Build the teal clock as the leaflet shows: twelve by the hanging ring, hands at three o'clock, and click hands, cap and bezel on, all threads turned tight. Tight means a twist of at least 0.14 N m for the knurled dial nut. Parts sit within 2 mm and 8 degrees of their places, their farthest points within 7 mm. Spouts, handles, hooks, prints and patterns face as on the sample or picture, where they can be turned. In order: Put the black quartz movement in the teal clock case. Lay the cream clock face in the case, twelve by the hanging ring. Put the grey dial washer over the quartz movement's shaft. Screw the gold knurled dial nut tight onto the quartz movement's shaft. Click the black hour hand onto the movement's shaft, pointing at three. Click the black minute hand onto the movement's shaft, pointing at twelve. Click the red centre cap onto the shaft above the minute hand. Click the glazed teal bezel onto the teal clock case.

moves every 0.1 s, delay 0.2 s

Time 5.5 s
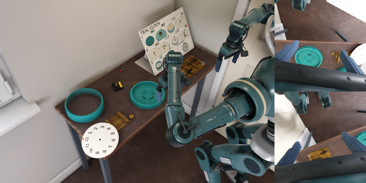C547 R612709487499600500416500446110e665667539 L538718446499600500416499446110e539692376

hold
B501501501
B502504502
B503507504
B505511506
B507514508
B509518510
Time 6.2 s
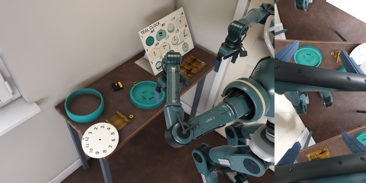C547 R610709487499600500416500445110e663667539 L536718445499600500416499445110e538692376

B511521512
B512524514
B513526516
B515529517
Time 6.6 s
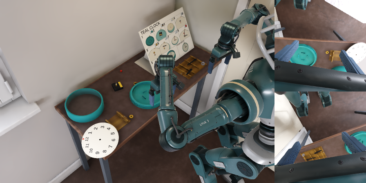C547 R600709484499600500418500443110e651667538 L527718440499600500418499443110e531692371

B516531518
B517534519
B517535521
B518537522
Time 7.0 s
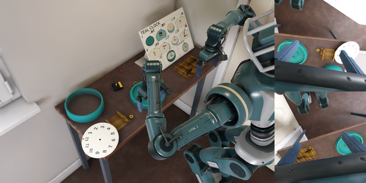C547 R584709480499600500421500439110e632667535 L513718431499600500421499439110e521692363

B518538522
B519538522
B519538522
B519539522
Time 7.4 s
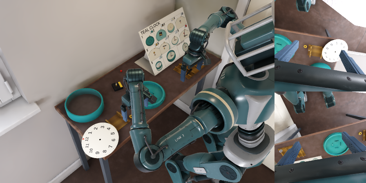C547 R563709472499600500425500434110e608667531 L496718419499600500425499434110e508692351

B519539522
B519538522
B518537522
B517535521
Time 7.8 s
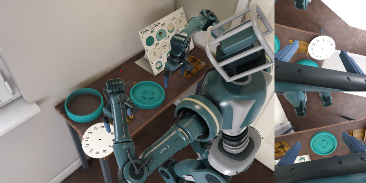C547 R542709462499600500430500429110e583667524 L478718405499600500430499429110e495692338

B517534520
B516532519
B515530517
B514527516
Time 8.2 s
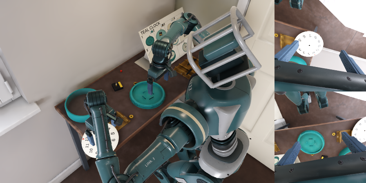C547 R523709452499600500435500424110e559667517 L463718391499600500435499424110e484692326

B512525514
B511522513
B510519511
B508515509
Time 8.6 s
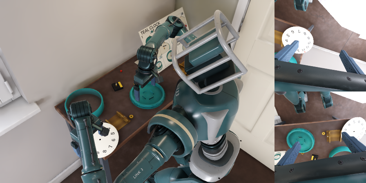C547 R509709444499600500438500421110e542667510 L452718380499600500438499421110e477692315

B506512507
B504509505
B502505503
hold
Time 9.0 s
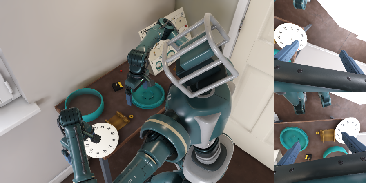C547 R500709439499600500441500420110e532667506 L446718373499600500441499419110e472692309

hold
hold
hold
R499502503500503500462
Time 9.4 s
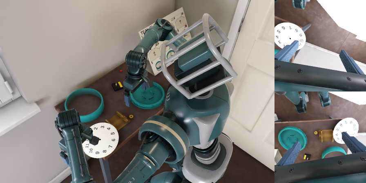C547 R499709438499600500441500419110e530667505 L445718372499600500441499419110e471692308

R497505507500506500500
R495508512500509500500
R494510517500512500500
R493513520500516500500
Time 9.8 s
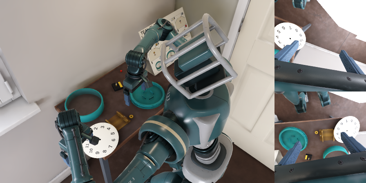C547 R499710439499600500438500422100e531668506 L445718372499600500441499419110e471692308

R491515522500518500500
R491515523500518500500
R491515524500518500500
R491515523500518500500
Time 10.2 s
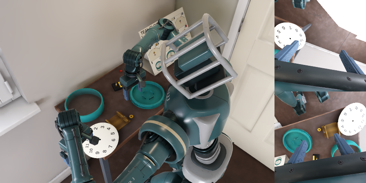C547 R496716447499600500422499438072e534670511 L445718372499600500441499419110e471692308

R491514523500518500500
R491515523500518500500
R491515523500518500500
R491515523501518500500
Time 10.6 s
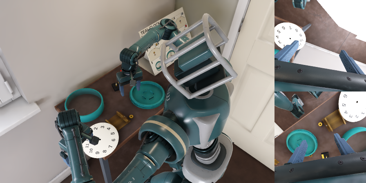C547 R492722458500600500408500462072e538674516 L445718372499600500441499419110e471692308

R491515523500518500500
R491515523500518500500
R491515524500518500500
R491515523501518500500
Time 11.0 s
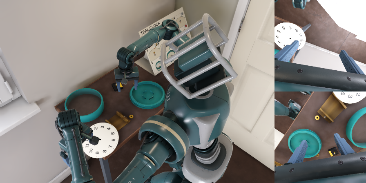C547 R488729468500600500401500488072e541678520 L445718372499600500441499419110e471692308

R491515523500518500500
R491515523500517500500
R491515523500518500500
R491515523501518500500e505504504
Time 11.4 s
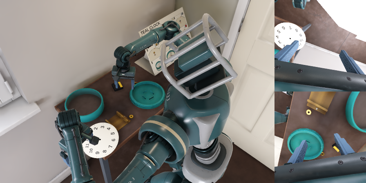C547 R484736478500600500401500516072e544681523 L445718372499600500441499419110e471692308

R491515523501518501500e504502503
R491515523500518501500e503506503
R491515523500518500500
R491516523500518500500
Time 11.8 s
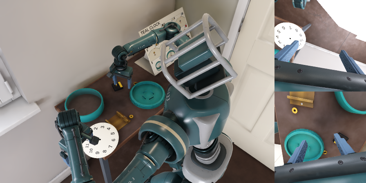C547 R480742488500600500409500542072e545684524 L445718372499600500441499419110e471692308

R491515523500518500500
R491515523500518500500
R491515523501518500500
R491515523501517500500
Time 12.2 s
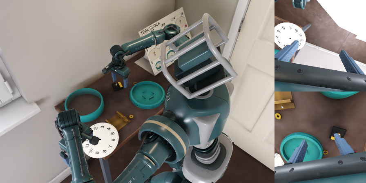C547 R476749499500600500425500566072e546688525 L445718372499600500441499419110e472692308

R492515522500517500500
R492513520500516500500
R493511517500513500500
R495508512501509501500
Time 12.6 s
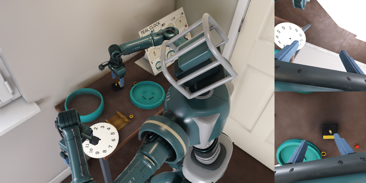C547 R472756509500600500445500584072e545691525 L445718372499600500441499419110e472692308

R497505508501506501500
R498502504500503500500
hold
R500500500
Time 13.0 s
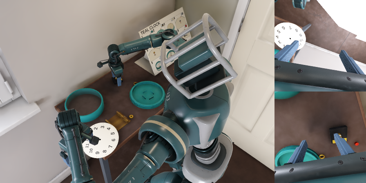C547 R470760515500600500459500591072e544693524 L445718372499600500441499419110e472692308

hold
R500500501
R499500507
R499501516
R498501525
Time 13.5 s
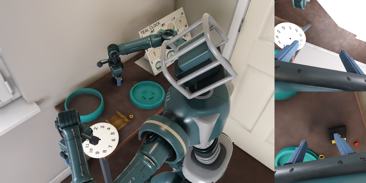C547 R470760515500600500459500591072e543694524 L445718372499600500441499419110e472692308

R497502530
R497504526
R498507518
R499511510
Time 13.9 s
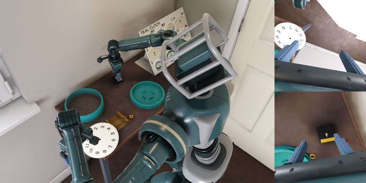C547 R469761526500600500459501591072e543695523 L445718372499600500441499419110e472692308

R500514504
R500515500
R500514500
R500514500
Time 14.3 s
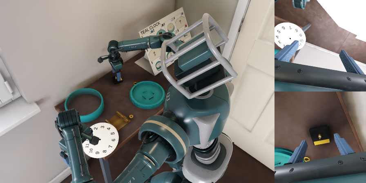C547 R469766530500600500459501591072e542698523 L445718372499600500441499419110e472692308

R500513500
R500507500
hold
hold
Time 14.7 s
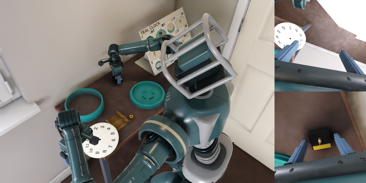C547 R469771530500600500459500591072e541701522 L445718372499600500441499419110e472692308

R500500500500500500471
hold
hold
hold
hold
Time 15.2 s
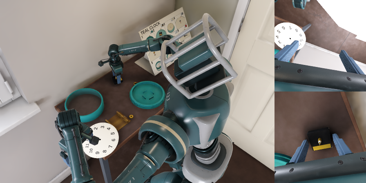C547 R469771530500600500459500591060e541701522 L445718372499600500441499419110e472692308

hold
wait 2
R500492500
R501485499500501500500
R506479496500505500500
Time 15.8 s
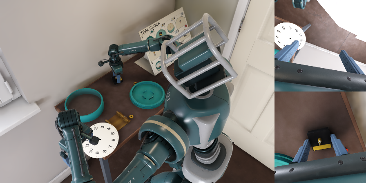C547 R469771530500600500459500591055e541701522 L445718372499600500441499419110e472692308

R511479493500509500500
R517486489500513500500
R521494485500517500500
R523498484500518500500
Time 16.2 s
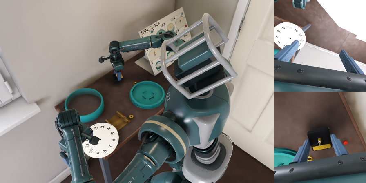C547 R471764528500600500466500594055e545696525 L445718372499600500441499419110e472692308

R522498485500518500500
R522498485499519499500e517492507
R523499485499519499500e517493508
R523498485500518500500
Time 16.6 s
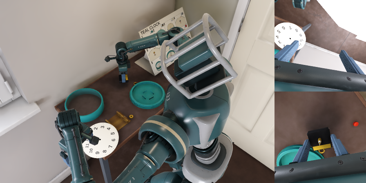C547 R480762522499600501491499600055e554694530 L445718372499600500441499419110e472692308

R523499484500518500500
R522499484500518499500
R522498485500518499500
R522499485500519500500
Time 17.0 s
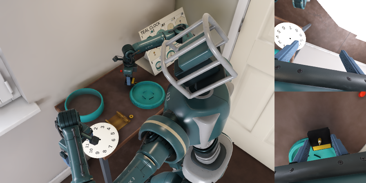C547 R490761515499600500519500598055e562692533 L445718372499600500441499419110e472692308

R522500485499519500500
R522501485499518499500
R522503485500518499500
R523505484500518500500
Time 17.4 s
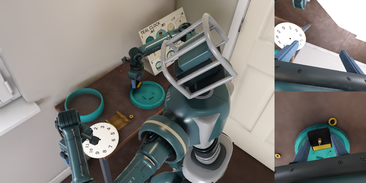C547 R500761508500600500546500589055e568691535 L445718372499600500441499419110e472692308

R522506485500518500500
R520506487500516500500e509501501
R517506488500514499500e506500501
R512505492500510499500e504501501
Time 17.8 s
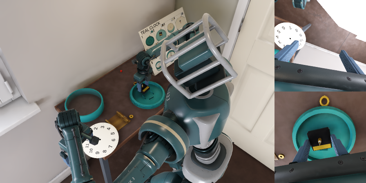C547 R510763502500600500568500573055e574692537 L445718372499600500441499419110e472692308

R508503495500506500500
R504502497500503500500
hold
hold
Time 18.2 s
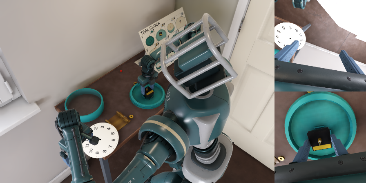C547 R515765498500600500579500561055e577693537 L445718372499600500441499419110e472692308

hold
R500504501
R500508501
R500509501
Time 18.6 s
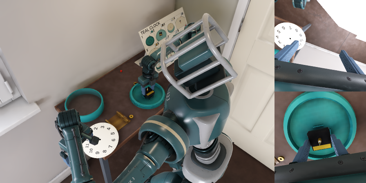C547 R516765497500600500579500561055e576693537 L445718372499600500441499419110e472692308

R500508500500501500500
R500507500
R500506500
R500504500
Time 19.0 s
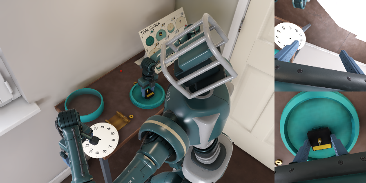C547 R516769498500600500580500560055e576694537 L445718372499600500441499419110e472692308

hold
hold
R500501500500486500500
R500501500500472500500
R500501500500467500500
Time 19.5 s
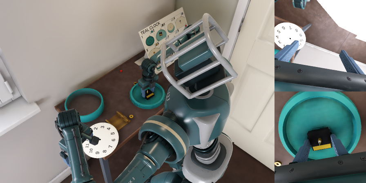C547 R516771498500600500580500560055e576695537 L445718372499600500441499419110e472692308

R500501500500470500500e498496500
R500501500500481500500
R501501500500493500515
hold
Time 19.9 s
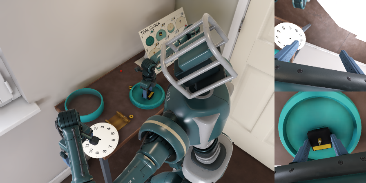C547 R515771498500600500547500588055e576695537 L445718372499600500441499419110e472692308

hold
hold
hold
hold
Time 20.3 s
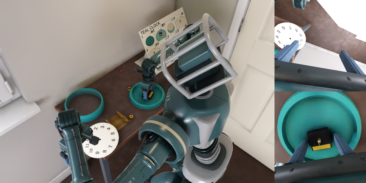C547 R516771498500600500542500591070e576694537 L445718372499600500441499419110e471692308

hold
L499503502500503500500
L496507505501507499500
L494512508502512498500
L493517510503517498500
L491522513504521499500
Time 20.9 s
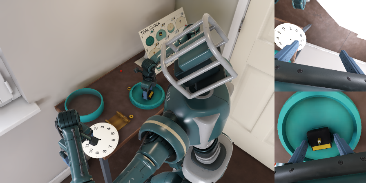C547 R516771498500600500542500591070e576694537 L444719373500600500437500422110e470694309

L490527516504524499500
L491530518504528499500e492521510
L491533519505530499500e492520512
R500500500 L493535520505531500500e493521512
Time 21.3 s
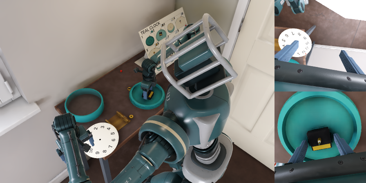C547 R516771498500600500542500591070e576694537 L440729378503600505417505445110e468701312

L495537521505532500500
L497537521506532500500
L499536520506530501500
L501533518505528502500
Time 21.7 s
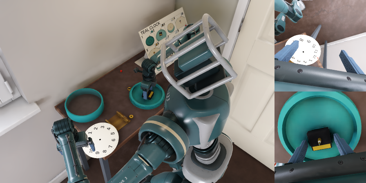C547 R516771498500600500542500591070e576694537 L437744387508599509401509490110e464710317

L502529517504525502500
L503525514504522501500
L503520511503517501500
L502514508502512501500
